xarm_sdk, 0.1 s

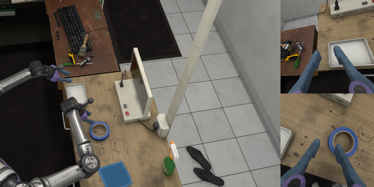R 624 -192 78, 40 -30 -86, -59 -81 0, 39. L 759 54 112, 62 -47 -63, -61 -79 0, 36. Camera -200 -753 1794, 54 20 -82, 51 -85 12
right.set_servo_cartesian([624.3, -192.4, 78.0, 179.7, -30.3, -36.1])
right.set_gripper_position(333)
left.set_servo_cartesian([758.7, 53.7, 111.6, -179.9, -51.0, -37.5])
left.set_gripper_position(302)

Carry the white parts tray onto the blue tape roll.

right.set_servo_cartesian([641.6, -145.2, 80.4, 179.9, -30.8, -39.6])
right.set_gripper_position(308)
left.set_servo_cartesian([759.9, 61.3, 122.3, -179.9, -51.0, -41.2])
